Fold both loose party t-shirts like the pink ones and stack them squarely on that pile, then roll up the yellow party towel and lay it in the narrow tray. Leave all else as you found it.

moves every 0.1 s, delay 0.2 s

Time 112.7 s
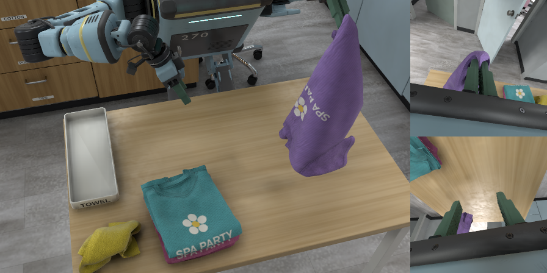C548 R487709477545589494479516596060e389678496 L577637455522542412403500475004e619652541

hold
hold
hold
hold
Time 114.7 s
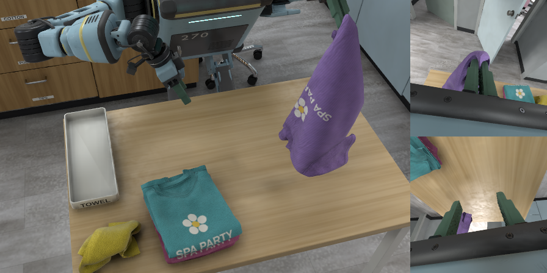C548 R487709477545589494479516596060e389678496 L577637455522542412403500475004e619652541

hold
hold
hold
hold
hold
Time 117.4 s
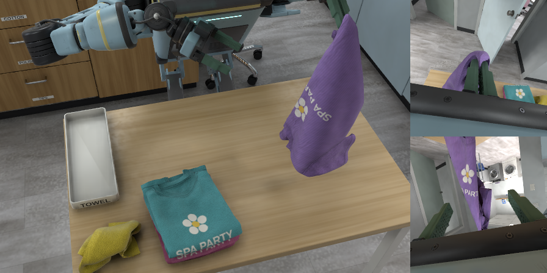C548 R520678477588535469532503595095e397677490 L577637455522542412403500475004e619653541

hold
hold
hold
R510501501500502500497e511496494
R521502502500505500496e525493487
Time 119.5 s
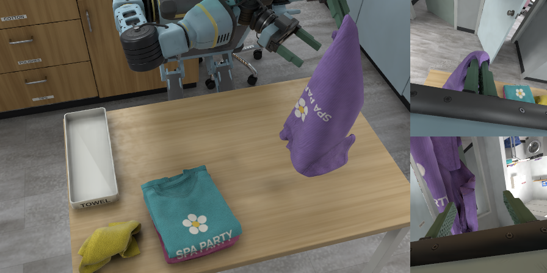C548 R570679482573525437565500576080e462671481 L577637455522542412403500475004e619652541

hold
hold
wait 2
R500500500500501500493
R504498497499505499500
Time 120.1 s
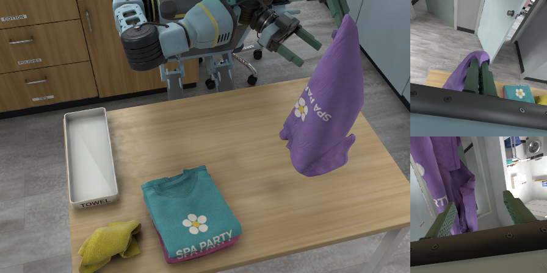C548 R570679482573525437565500576080e462671481 L577637455522542412403500475004e619652541

R508496494499509499493
R510496492499511499500
R510496491498512499492
R510496489498512499500
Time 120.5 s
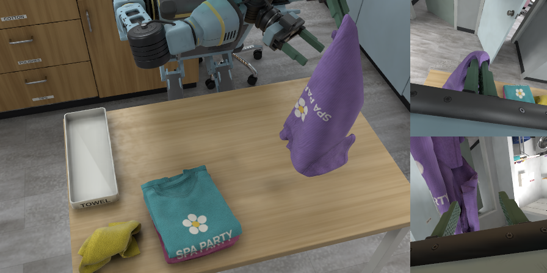C548 R572678480567524430572500569066e466670482 L577637455522542412403500475004e619652541

R511496488499511499494
R510497488499511499500e520495511
R509498488499511499500e519496511
R509499487499507499500
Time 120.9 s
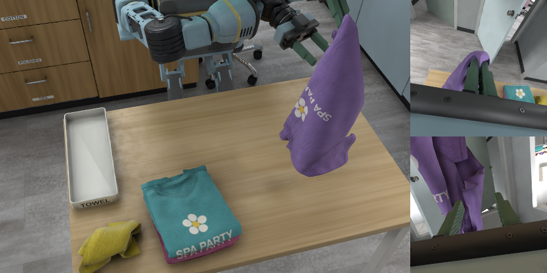C548 R577676475553521418584500554052e478668488 L577637455522542412403500475004e619652541

R509501486e507509501
R508502484e503512498
R508503482500500500496e503513498
R509503482
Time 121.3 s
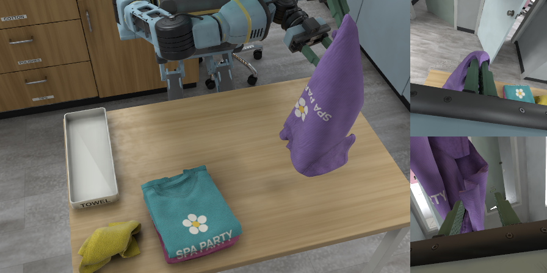C548 R581676469548520415587500549052e482671489 L577637455522542412403500475004e619652542

R508503483
R506503484
R505504485
R503503491
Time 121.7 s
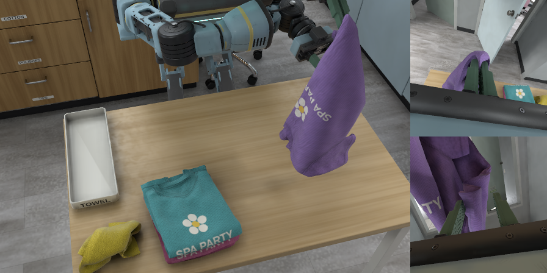C548 R584677462548520414587500549048e484674489 L577637455522542412403500475004e619652541

hold
hold
hold
hold
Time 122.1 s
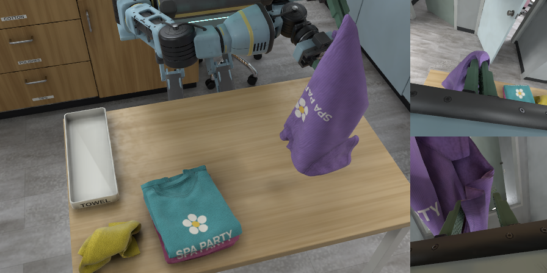C548 R585678459548520415587500549048e484675489 L577637455522542412403500475004e619652541

hold
R499499500
hold
hold
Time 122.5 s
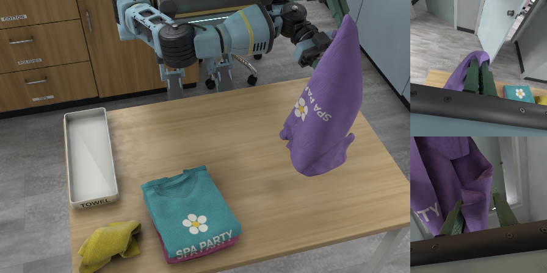C548 R585678459548520415587500549048e484675489 L577637455522542412403500475004e619652541

hold
hold
hold
hold
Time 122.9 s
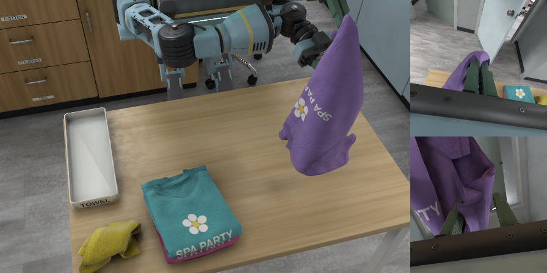C548 R585678459548520415587500549048e484675489 L577637455522542412403500475004e619652542

hold
hold
hold
R500500500500500500488
hold
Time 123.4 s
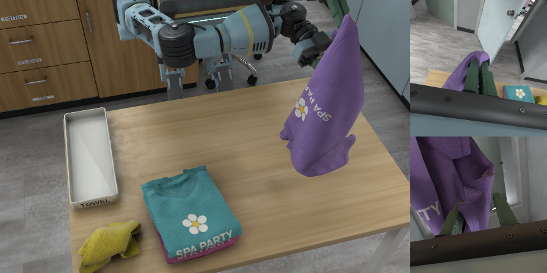C548 R585678459548520415587500549048e484675489 L577637455522542412403500475004e619652542

hold
hold
hold
hold
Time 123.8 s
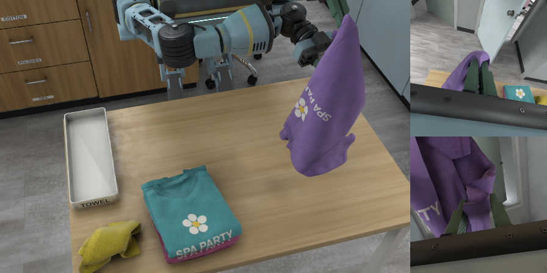C548 R585678459548520415587500549036e484675489 L577637455522542412403500475004e619652542

hold
hold
R500500500500500500488
hold
R500501500
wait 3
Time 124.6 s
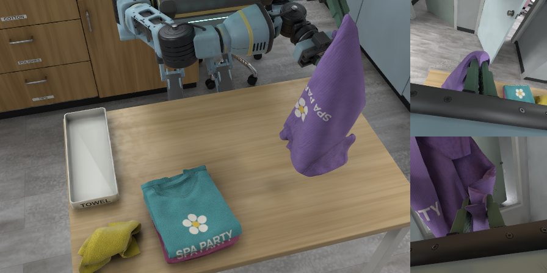C548 R585678459548520415587500549024e484675489 L577637455522542412403500475004e619652542

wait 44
R500500500500500500490
R500500499500500500490
R500500499500500500490
hold
hold
hold
R500500500500500500494
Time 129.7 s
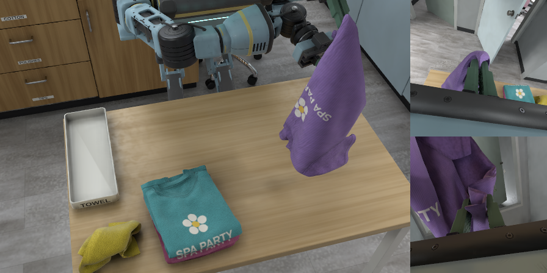C548 R585678459548520415587500549023e484675489 L577637455522542412403500475004e619652541

hold
hold
hold
R500500500500500500494
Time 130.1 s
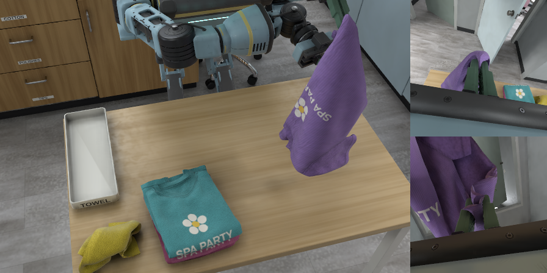C548 R585678458548520415587500549014e484675489 L577637455522542412403500475004e619652542

hold
R500500501500500500507
hold
hold
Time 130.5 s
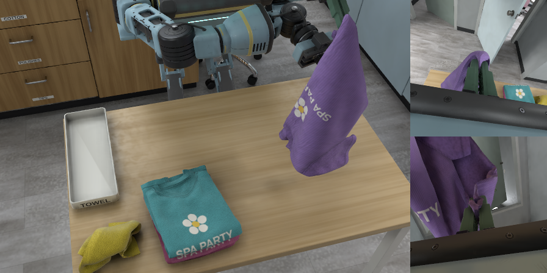C548 R585678459548520415587500549012e484675489 L577637455522542412403500475004e619652542

R500500500500500500494
R500500500500500500494
R500500500500500500494
hold
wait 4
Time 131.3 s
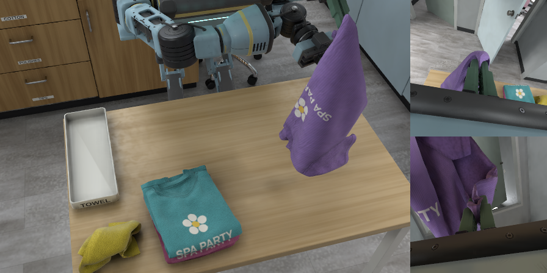C548 R585678459548520415587500549005e484675489 L577637455522542412403500475004e619652542

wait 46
R497499500499498505500 L505500498
R493497499497497510500 L510501496
R490495499497497511500e490486498 L513502494
R490495499497497512500 L514502494
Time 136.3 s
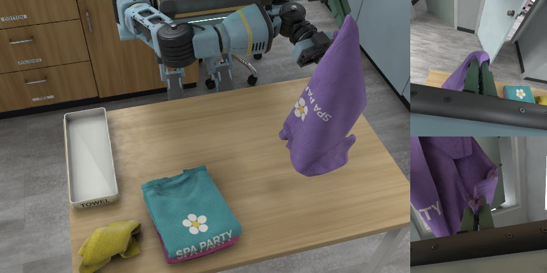C548 R583678459548522415586507551005e482674488 L579637455522542412403500475004e620653542

R489494499497497512500 L515503494
R489493499497497512500 L516503495
R488492499497497512500 L516504496500501500500
R489492499498497512500 L514504498
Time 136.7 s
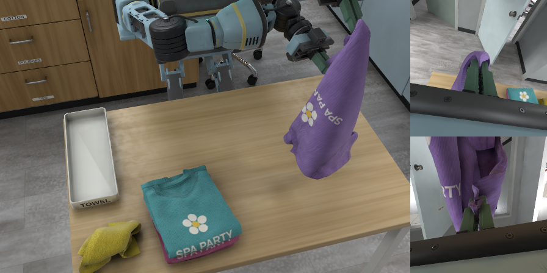C548 R579676458548526416582522553005e479669488 L584638452522542412403500475004e622655543

R489490498497497511500 L514505500500500500500
R490488498497496511500 L514506500
R490486497497496511500 L514507500
R489485495497496511500 L514508501
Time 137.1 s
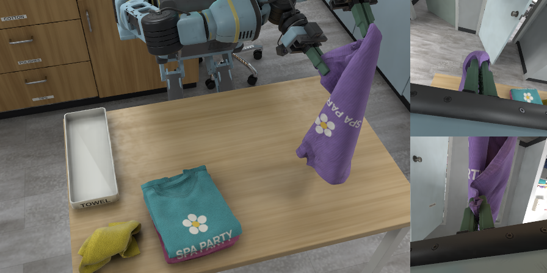C548 R574672458547531417573538556005e474664487 L591640452522542412403500476004e625658545

R489484495497496511500e488485502 L514510502
R489484494497496511500e489484503 L514511501
R491483494497495511500 L513510501
R491484494497495511500 L512510502
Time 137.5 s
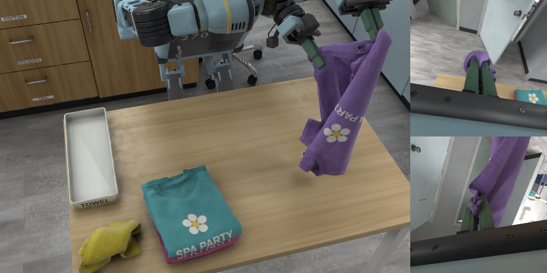C548 R570665456547535419562552558005e470659488 L597644452522542412403500476004e629661548

R492485495497496511500 L511510502
R493486495497496510500 L509509501
R496492497498497506500 L506505501
R498497499499499502500
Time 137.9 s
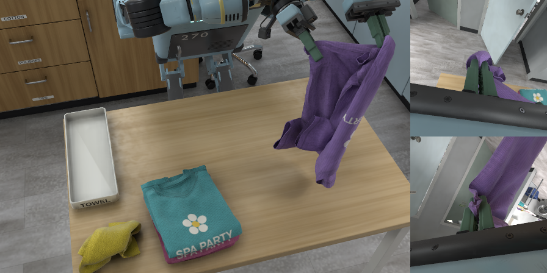C548 R566657453546540421546565560005e466652490 L602649453522542412403500476004e633666551

hold
hold
hold
hold
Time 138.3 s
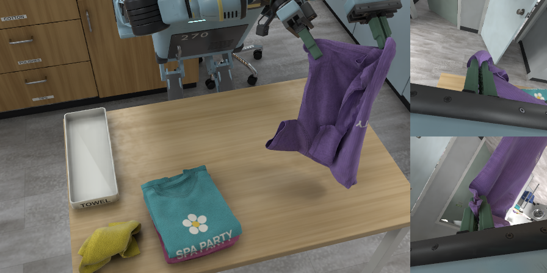C548 R565657453546540421544567560005e465652490 L603649453521542412403500476004e633666552

hold
hold
hold
hold
